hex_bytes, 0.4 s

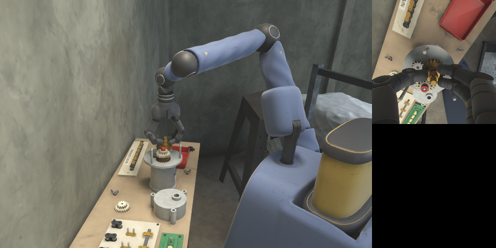R -63 512 1045, 0 100 0, 94 0 34, 16, tips 0 -23 158, 15 14 160, -15 18 161. Base. Camera 695, 1 38 93, 100 -4 0

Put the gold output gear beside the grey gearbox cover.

8027FB74B800800800FDF80080D7F48007F47FF8007F37F6800800800
